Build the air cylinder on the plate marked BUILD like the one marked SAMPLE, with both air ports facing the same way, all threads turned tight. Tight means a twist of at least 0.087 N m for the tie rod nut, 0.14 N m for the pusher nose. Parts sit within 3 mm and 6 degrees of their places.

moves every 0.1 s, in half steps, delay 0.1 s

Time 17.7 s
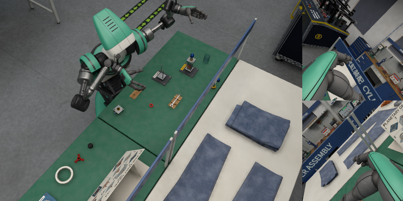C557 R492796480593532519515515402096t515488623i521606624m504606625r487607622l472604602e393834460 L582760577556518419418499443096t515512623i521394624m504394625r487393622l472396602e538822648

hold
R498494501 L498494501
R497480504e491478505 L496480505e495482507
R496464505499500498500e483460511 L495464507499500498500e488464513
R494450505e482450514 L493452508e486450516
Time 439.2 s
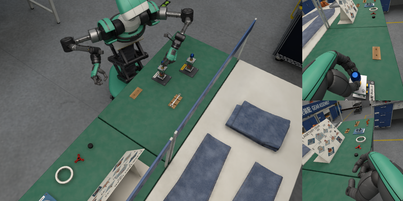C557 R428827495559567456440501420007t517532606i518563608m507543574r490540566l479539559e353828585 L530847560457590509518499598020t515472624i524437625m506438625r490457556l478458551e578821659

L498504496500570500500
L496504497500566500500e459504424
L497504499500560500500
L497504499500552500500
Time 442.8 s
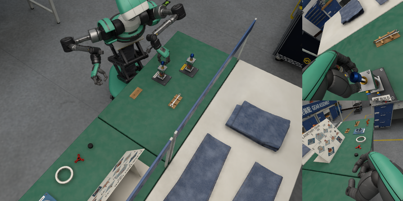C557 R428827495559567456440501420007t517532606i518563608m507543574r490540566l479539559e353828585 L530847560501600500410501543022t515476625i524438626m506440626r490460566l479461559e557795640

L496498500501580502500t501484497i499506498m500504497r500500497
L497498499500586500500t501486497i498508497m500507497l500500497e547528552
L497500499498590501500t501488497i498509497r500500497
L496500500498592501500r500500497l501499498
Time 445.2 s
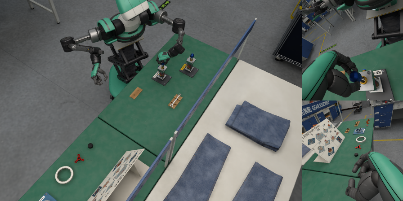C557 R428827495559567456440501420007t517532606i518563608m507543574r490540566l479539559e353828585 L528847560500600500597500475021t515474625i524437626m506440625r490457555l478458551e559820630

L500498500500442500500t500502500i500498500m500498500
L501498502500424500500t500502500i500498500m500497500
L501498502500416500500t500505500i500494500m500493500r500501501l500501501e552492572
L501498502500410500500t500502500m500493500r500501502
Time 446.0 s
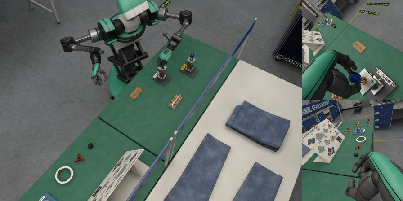C557 R428827495559567456440501420007t517532606i518563608m507543574r490540566l479539559e353828585 L529848560500600500560500580032t515477625i524430626m506431625r490459561l478460555e575813656

L499498503500398500500r500501505
L500498500500396500500r500500502l500500502e477442494
L500500500500394500500
L502500499502394499500l500500502
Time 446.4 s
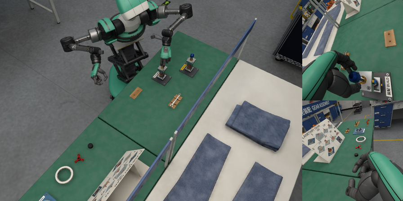C557 R428827495559567456440501420007t517532606i518563608m507543574r490540566l479539559e353829585 L529847560500600500487500599031t515476625i524430626m506431625r490460566l478460557e571802656

L502496499501398497500e447450444
L501498502501404497500
L501498502502410499500l501500501
L501500502502418499500e444482443
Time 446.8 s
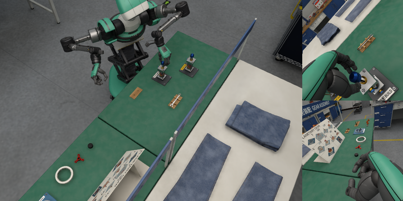C557 R428827495559567456440501420007t517532606i518563608m507543574r490540566l479539559e353828585 L529847560500600499423500564031t515476625i524430626m506431625r490460566l478461559e561795644

L500500500502426499500
L500498500502452499500
L499500503502482499500
L499500503
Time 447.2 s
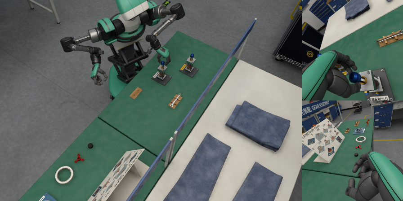C557 R428827495559567456440501420007t517532606i518563608m507543574r490540566l479539559e353828585 L529847560500600499404500526031t515476625i524430626m506431625r490460566l479461559e554793637

hold
Lt500497500i500503500m500502500
Lt500494500i500507500m500505500
L500498500
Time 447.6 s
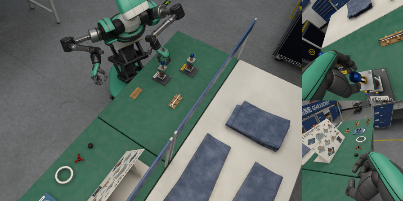C557 R428827495559567456440501420007t517532606i518563608m507543574r490540566l479539559e353828585 L529847561500600500403500525028t515475625i524432626m506432625r490460566l479461559e554793637

Lt500499500i500507500m501505500
Li500507500m501505500
Li499502499m500505500
Lt500495499i499504499m500501500
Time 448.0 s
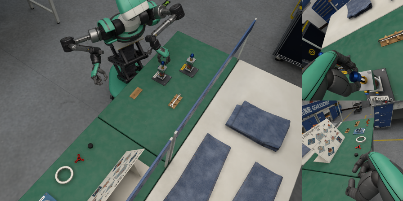C557 R428827495559567456440501420007t517532606i518563608m507543574r490540566l479539559e353828585 L529847560500600500403500525022t515474625i524437626m507437626r490460566l479461559e553793637

Lt500488497i499505498m500502498r500500499l500500499
Lt501483496i499508498m500504498r500500497l500500497
Lm500505498
Lr500500497
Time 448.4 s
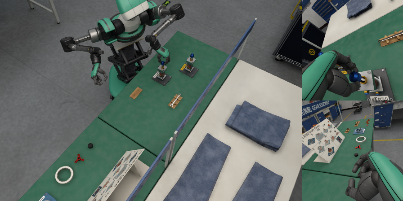C557 R428827495559567456440501420007t517532606i518563608m507543574r490540566l479539559e353828585 L529847560500600500403500525019t515472625i524438626m507438625r490460563l479460557e553793637

Lt501486496i498508497r500500497l501499498
Li498509497l501499498
L500498500500520500500r500500497l500499498
L500498500500546500500e527498531
L500500500500564500500m499505498r500500497l500500498
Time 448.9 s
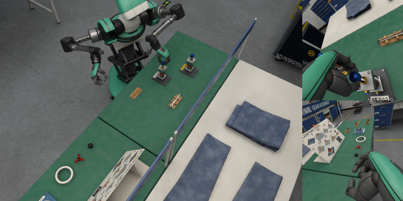C557 R428827495559567456440501420007t517532606i518563608m507543574r490540566l479539559e353828585 L529847560501600500406500535019t515472625i524438626m507438625r490460560l479459554e556793640

L498500501500572500500
L498500501499578503500t501485496m499506497r500499498l500499498
L498500501499582503500t501484496l500499498e550528553
L498500501498588501500i499510497
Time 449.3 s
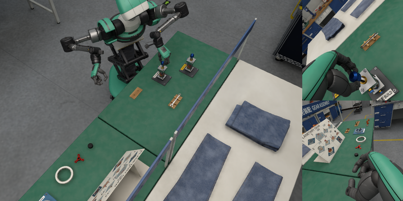C557 R428827495559567456440501420007t517532606i518563608m507543574r490540566l479539559e353828585 L529847560501600500433500574019t515472624i524438626m506438625r491460558l479459553e564796648

L498500501500594500500r499499499
L498500501501596502500e536548536
L497500499499598503500
L497500499499600503500r500498499
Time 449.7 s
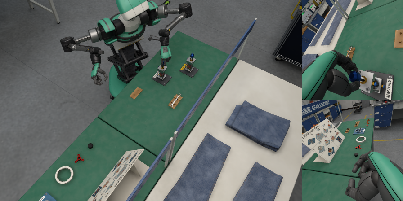C557 R428827495559567456440501420007t517532606i518563608m507543574r490540566l479539559e353828585 L529847560501600501496500600018t515471625i525438626m506438625r490459557l478458551e573805657

L497500499498600501500e507546483
L499500498498598501500
L499500498498596501500
L499500498500592500500
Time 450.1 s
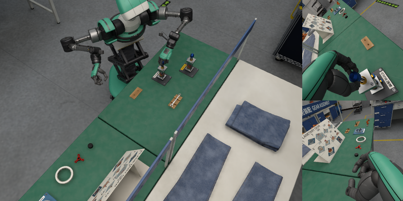C557 R428827495559567456440501420007t517532606i518563608m507543574r490540566l479539559e353828585 L529847560500600500571500571018t515472625i525439626m505438625r490457556l478458551e574817651

L497500499500590500500e466518432
L498498501500584500500
L498498501500578500500
L498498501499572498500e451494439
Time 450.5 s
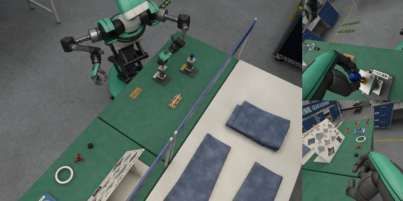C557 R428827495559567456440501420007t517532606i518563608m507543574r490540566l479539559e353828585 L529847560499600500598501521018t515472625i525439626m505438625r490457556l478458551e568820640

L498498501499564498500
L498498501501542497500
hold
L498496501501504497500
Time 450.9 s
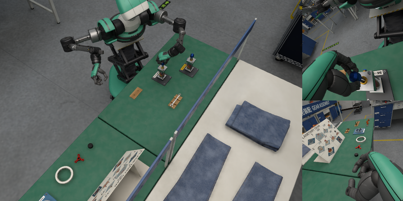C557 R428827495559567456440501420007t517532606i518563608m507543574r490540566l479539559e353828585 L528847560499600500597501476018t516472625i525439626m505439625r490457556l478458551e559820630

hold
Lt500486496i498508497m501504498
L500498500500500500500t500494499i499503499m500502500
L500500500499498503500t500501500i500499500m500499500
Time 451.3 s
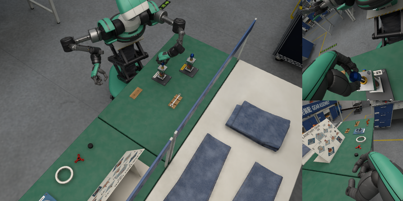C557 R428827495559567456440501420007t517532606i518563608m507543574r490540566l479539559e353828585 L528847560500600500597500475019t516472625i525439626m506438625r490457556l478458551e559820630

L498500501500476500500i500499500
L498498501501448497500t500502500i500498500m500498500
L500500500502430499500t500502500i500498500m500497500e549498556
L501500502500420500500t501503500i500495500m500495500
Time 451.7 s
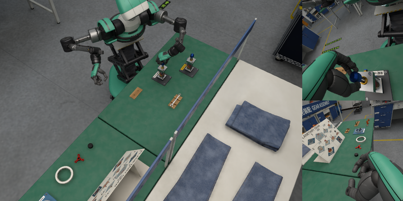C557 R428827495559567456440501420007t517532606i518563608m507543574r490540566l479539559e353828585 L528847560500600500600500494023t515475625i525437626m506437625r490457556l478458551e563820634

L501500502500410500500t500504499i499493499m500495500r500501502l501502503
L501500502500404500500t500502499m500496500r500502506l500502505e540480574
L501500502500400500500t500499500i499497500r500502504l500501504
L501498502500398500500t500498500i499500500r500503504l500501502
